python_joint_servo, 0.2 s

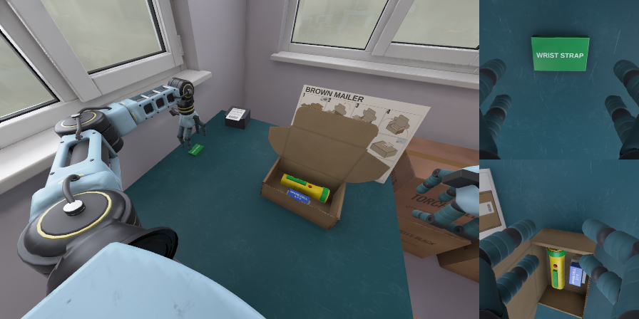R joints 121 55 -101 118 -85 84 59, 469 -183 240, 34 2 -94, -94 -6 -34, 39, tips 19 -27 131, 19 28 131, -19 27 131, -19 -28 131. L joints 77 75 -77 72 -93 90 6, 468 539 82, -1 -1 -100, 99 16 -1, 91, tips 19 54 131, 19 -53 132, -19 -54 132, -19 53 132. Torso joints 575. Base. Head 35 46. Camera 119 48 536, 57 40 -72, 57 -82 0
right.servo_j([2.118, 0.960, -1.765, 2.060, -1.477, 1.468, 1.027])
right.gripper.move(0.039)
right.move_thumb(0.019, -0.027, 0.131)
right.move_index(0.019, 0.028, 0.131)
right.move_middle(-0.019, 0.027, 0.131)
right.move_ring(-0.019, -0.028, 0.131)
left.servo_j([1.347, 1.313, -1.344, 1.258, -1.618, 1.568, 0.098])
left.gripper.move(0.091)
left.move_thumb(0.019, 0.054, 0.131)
left.move_index(0.019, -0.053, 0.132)
left.move_middle(-0.019, -0.054, 0.132)
left.move_ring(-0.019, 0.053, 0.132)
torso.move(0.575)
base.move(0.000, 0.000, 0.000)
head.move(0.607, 0.803)

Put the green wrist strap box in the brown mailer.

right.move_middle(-0.019, 0.028, 0.131)
left.servo_j([1.345, 1.315, -1.344, 1.246, -1.629, 1.562, 0.065])
left.move_index(0.019, -0.054, 0.131)
left.move_middle(-0.019, -0.054, 0.131)
left.move_ring(-0.019, 0.054, 0.131)
